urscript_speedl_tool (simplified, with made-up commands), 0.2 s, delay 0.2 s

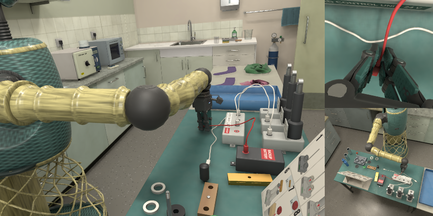R 155 489 972, 4 100 -3, -54 -1 -84, 13. Camera 519, -3 36 93, 100 9 0

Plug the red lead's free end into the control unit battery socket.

speedl(in_tool([0.061, 0.027, -0.115, 0.05, 0.63, -0.28]), a=5)
rq_move(255)
